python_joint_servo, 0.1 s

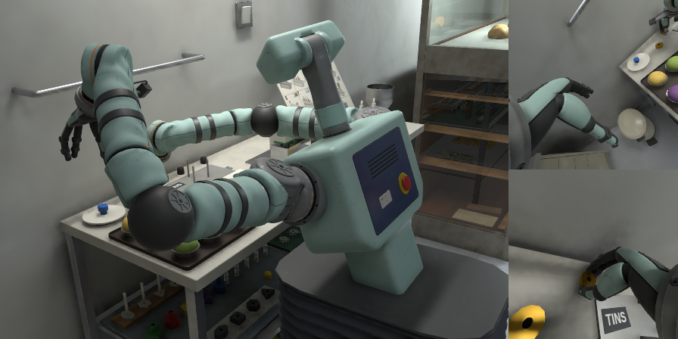R joints 112 17 -76 55 84 -99 131, 708 52 14, 9 15 -98, 84 -54 0, 25, tips 13 19 105, 20 57 105, 5 56 105. L joints 132 123 -68 116 141 -114 67, 419 422 272, 0 0 -100, -100 -9 0, 81, tips 13 10 103, 18 -89 104, 3 -90 105. Torso joints 90. Base. Camera -380 952 592, 57 -74 -37, -80 -60 -4
right.servo_j([1.953, 0.300, -1.335, 0.956, 1.474, -1.731, 2.278])
right.gripper.move(0.025)
right.move_thumb(0.013, 0.019, 0.105)
right.move_index(0.020, 0.057, 0.105)
right.move_middle(0.005, 0.056, 0.105)
left.servo_j([2.311, 2.149, -1.187, 2.019, 2.455, -1.998, 1.178])
left.gripper.move(0.081)
left.move_thumb(0.013, 0.010, 0.103)
left.move_index(0.018, -0.089, 0.104)
left.move_middle(0.003, -0.090, 0.105)
torso.move(0.090)
base.move(0.000, 0.000, 0.000)

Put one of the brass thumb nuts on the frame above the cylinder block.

right.gripper.move(0.008)
right.move_thumb(0.014, 0.034, 0.101)
right.move_index(0.019, 0.052, 0.104)
right.move_middle(0.005, 0.053, 0.103)
